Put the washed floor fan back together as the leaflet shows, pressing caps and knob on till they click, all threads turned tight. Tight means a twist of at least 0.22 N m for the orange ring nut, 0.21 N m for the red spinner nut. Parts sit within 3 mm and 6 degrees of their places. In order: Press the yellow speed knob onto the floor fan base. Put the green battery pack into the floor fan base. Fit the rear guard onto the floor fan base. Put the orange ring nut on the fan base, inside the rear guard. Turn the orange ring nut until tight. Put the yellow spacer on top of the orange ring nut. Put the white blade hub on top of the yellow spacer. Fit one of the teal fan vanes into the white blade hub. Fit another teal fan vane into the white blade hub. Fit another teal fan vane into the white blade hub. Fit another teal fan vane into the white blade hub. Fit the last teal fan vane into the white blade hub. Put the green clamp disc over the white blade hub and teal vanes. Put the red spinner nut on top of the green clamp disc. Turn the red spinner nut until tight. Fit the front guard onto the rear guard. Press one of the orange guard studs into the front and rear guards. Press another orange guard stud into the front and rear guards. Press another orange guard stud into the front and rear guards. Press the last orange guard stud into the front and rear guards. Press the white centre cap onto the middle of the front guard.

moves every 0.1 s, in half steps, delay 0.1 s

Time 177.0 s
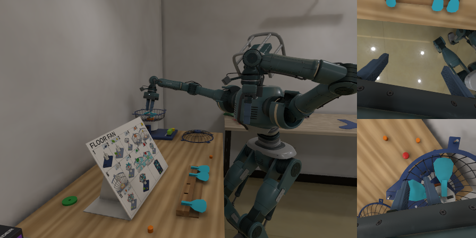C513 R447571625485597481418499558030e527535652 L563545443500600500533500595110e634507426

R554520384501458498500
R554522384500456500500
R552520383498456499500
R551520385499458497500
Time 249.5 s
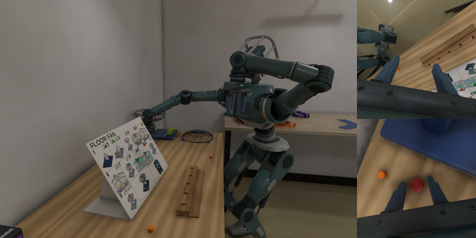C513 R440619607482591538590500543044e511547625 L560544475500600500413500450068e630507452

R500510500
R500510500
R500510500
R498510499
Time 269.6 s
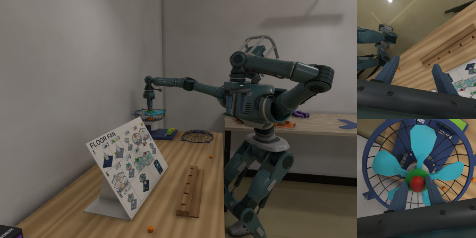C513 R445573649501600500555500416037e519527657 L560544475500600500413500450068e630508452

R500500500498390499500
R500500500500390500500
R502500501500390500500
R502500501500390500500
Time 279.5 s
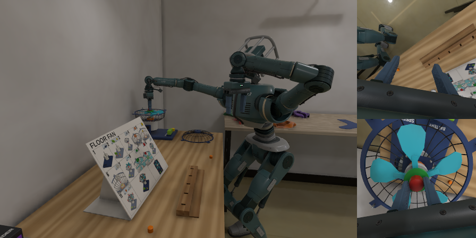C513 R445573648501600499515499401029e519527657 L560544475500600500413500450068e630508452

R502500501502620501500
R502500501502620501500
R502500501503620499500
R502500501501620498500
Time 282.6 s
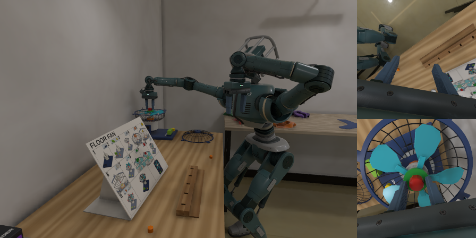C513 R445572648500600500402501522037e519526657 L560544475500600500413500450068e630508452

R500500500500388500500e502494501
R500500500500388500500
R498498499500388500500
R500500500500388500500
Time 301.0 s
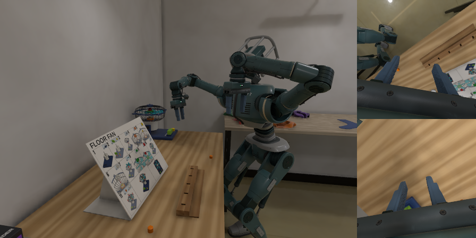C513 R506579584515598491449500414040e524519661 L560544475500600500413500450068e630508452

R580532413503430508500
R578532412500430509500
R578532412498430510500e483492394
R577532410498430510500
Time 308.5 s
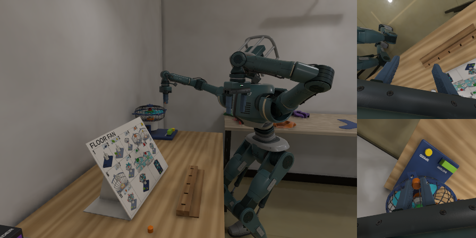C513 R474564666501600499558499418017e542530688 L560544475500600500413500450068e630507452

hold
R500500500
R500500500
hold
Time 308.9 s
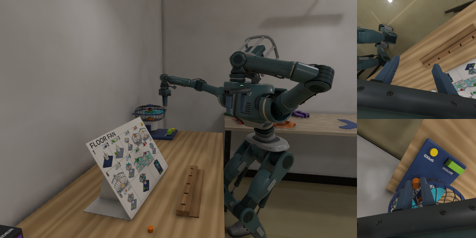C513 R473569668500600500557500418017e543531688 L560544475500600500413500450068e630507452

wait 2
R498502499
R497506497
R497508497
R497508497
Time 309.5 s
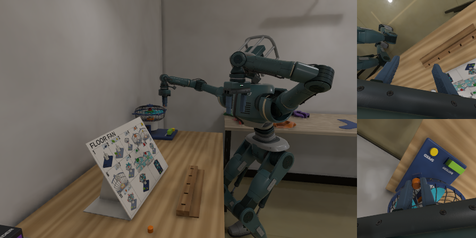C513 R472570667500600500557500418017e542531688 L560544475500600500413500450068e630507452

R497510497
R497510497
R499510497
R500510500
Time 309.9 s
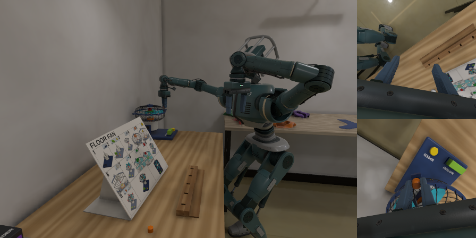C513 R472572667500600500557500418017e542532688 L560544475500600500413500450068e630507452

R500510500
R500512500
R500510500
hold
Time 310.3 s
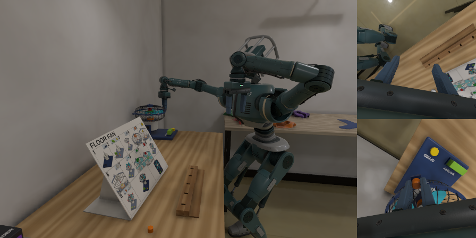C513 R472574667501600500557500418017e542532688 L560544475500600500413500450068e630507452

R500500500
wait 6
R498504499
R498508499
R500512500
R500518500
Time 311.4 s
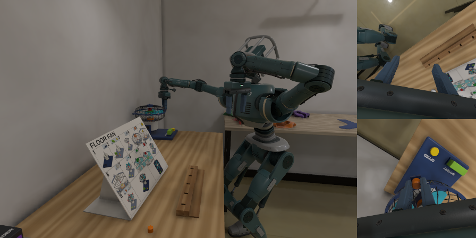C513 R472574667500600500557500418017e542533688 L560544475500600500413500450068e630507452

R500522500
R500526500
R500532500
R500534500
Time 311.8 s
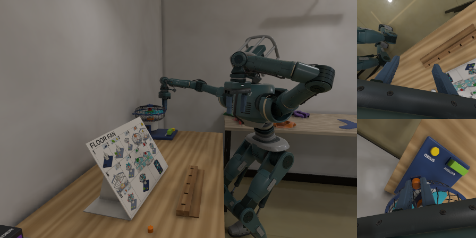C513 R472575667499600501557501418017e542533689 L561544475500600500413500450068e630507452

R500536500
R500538500
R500542500
R495506502500500500500
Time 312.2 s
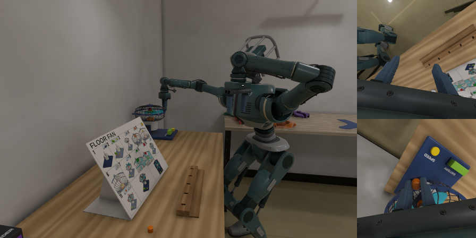C513 R472575667499600500557501418017e542533689 L561544475499600500413500450068e630507452

R497504501499500497500
hold
hold
hold
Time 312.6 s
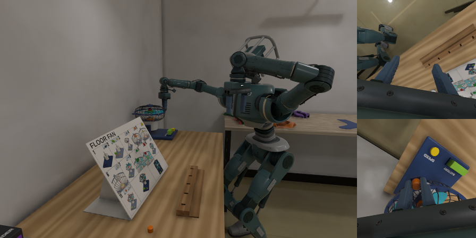C513 R472575667500600500557500418017e542533689 L560544475500600500413500450068e630507452

hold
R498504499
R500502500
R500498500
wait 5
R500498500500500500515
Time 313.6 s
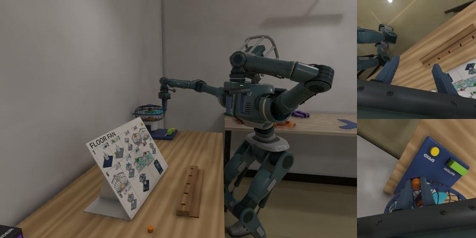C513 R472575667500600500557500418017e542533689 L560544475500600500413500450068e630507452

hold
hold
hold
R499482497
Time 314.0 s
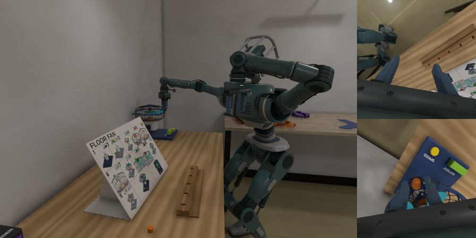C513 R472575667500600500557500418032e542533689 L560544475500600500413500450068e630507452

R500450496500498500500
R499424478501488498500
R502418446503470497500
R503442414504450495508
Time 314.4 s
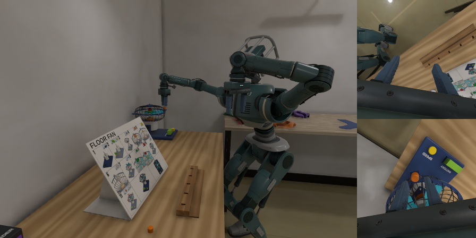C513 R472566665500600500560500420032e541530687 L560544475500600500413500450068e630507452

R507484391507436494500e468468459
R504518383507430494500
R501530380507428494500
R493536383508428497500
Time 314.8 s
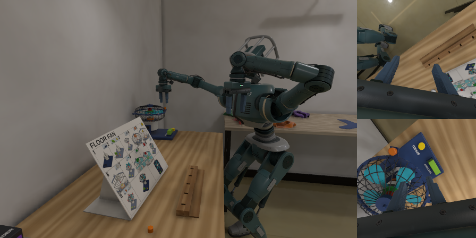C513 R472560643502600506589500454040e534523678 L560544475500600500413500450068e630507452

R484542383507428499500
R473546389507430499500
R459552394508430501500
R448556400507430503500e457504409
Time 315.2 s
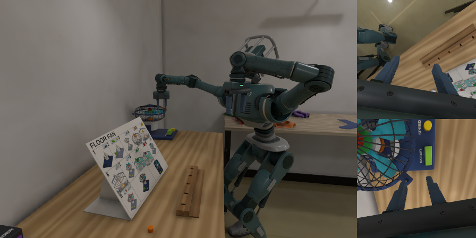C513 R469569619500599513600500506040e523522663 L560544475500600500413500450068e630507452

R441558406505432502500
R434560412505434502500
R429562414507436505500
R428568420506440507500
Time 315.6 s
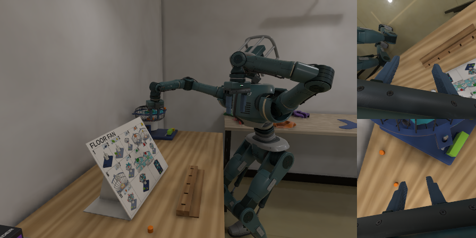C513 R457581598491598516584499554040e515526642 L560544475500600500413500450068e630507452

R435578425503444508500
R445590441502454505500
R460600458502468505500
R476596476500480504500
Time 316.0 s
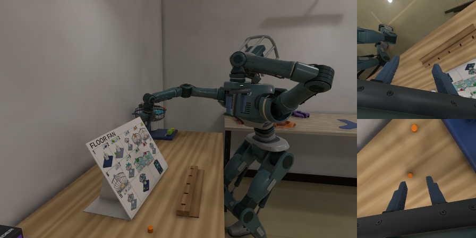C513 R444598581482598513556499583040e511537622 L560544475500600500413500450068e630507452

R488578492
R495552502
R497524501
R499504502
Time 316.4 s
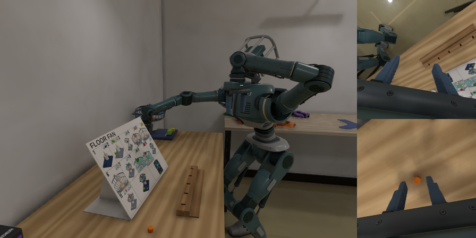C513 R441615578480597512548500588040e512548615 L560544475500600500413500450068e630507452

R499500502
hold
hold
hold
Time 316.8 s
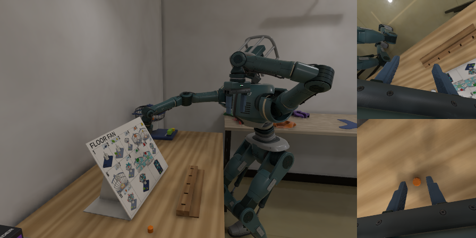C513 R441616578479597512548500588040e512548615 L560544475500600500413500450068e630507452

hold
R500502500502500501492
R500506500
R500510500500498500500
R498512499
R498512499
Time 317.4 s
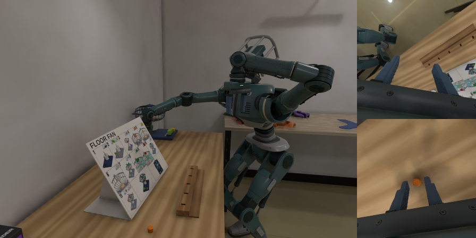C513 R441618578479597512547500588032e512549614 L560544475500600500413500450068e630507452

R501512498
R500510500
R500512500
R500512500
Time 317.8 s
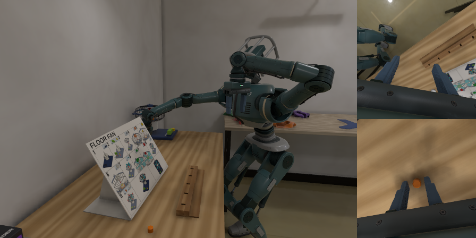C513 R440620578479597512548500588032e512551614 L560544475500600500413500450068e630507452

R500512500
R500510500
R500510500
R500510500
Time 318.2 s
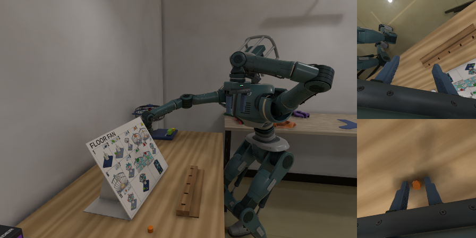C513 R441622578479597512547500588032e512552613 L560544475500600500413500450068e630507452

R500500500
hold
hold
hold
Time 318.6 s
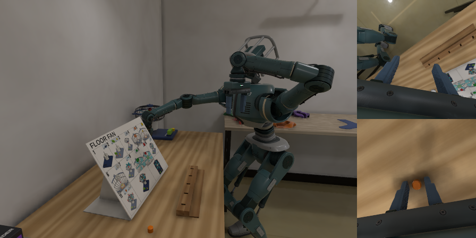C513 R441622578479597512547500588032e512552613 L560544475500600500413500450068e630507452

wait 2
R499496502
R499494502499502502468
hold
R500498500
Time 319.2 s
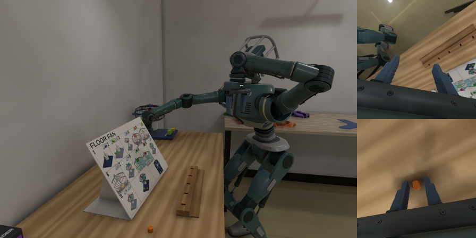C513 R440621578478597512548500588026e512551614 L560544475500600500413500450068e630507452

hold
hold
hold
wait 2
R504466506
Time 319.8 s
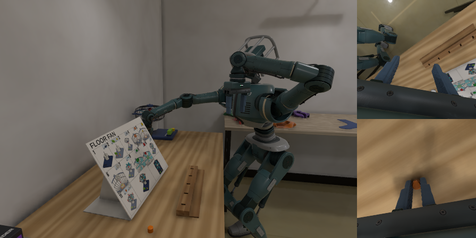C513 R440621578478597512548500588017e512551614 L560544475500600500413500450068e630507452

R509432515500504500500
R518410539500512500500
R528408560501518498500
R535404575501522498500
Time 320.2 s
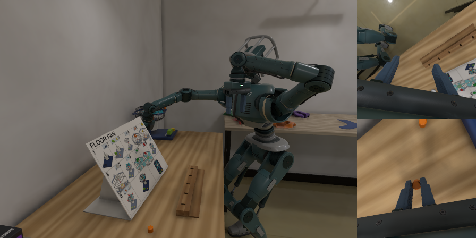C513 R443607584478597513553500585017e511543623 L560544475500600500413500450068e630507452

R538406576499522497500
R539406579499522497500
R538408578501524498500
R538406578500524500500
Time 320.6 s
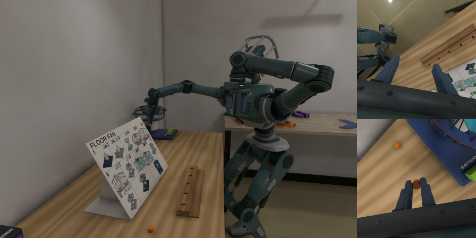C513 R451586600481597516566500575017e514530643 L560544475500600500413500450068e630507452

R538406578500524500500
R539408579501524498500
R537422575501522498500e534470552
R528474556501516498500
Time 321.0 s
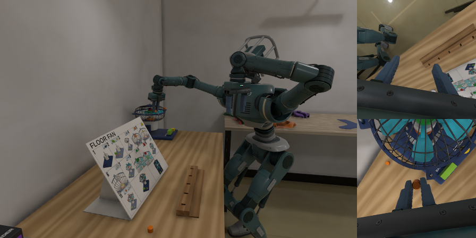C513 R459567617484597519578501563017e521522658 L560544475500600500413500450068e630507452

R516522533501510498500
R505532513
R501512503
hold
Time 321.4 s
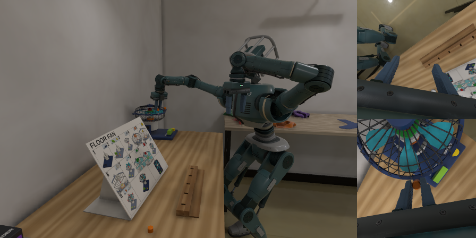C513 R462568623486597520582500558017e524522664 L560544475500600500413500450068e630507452

R500500500
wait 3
R501502498
R503506497
R504510495
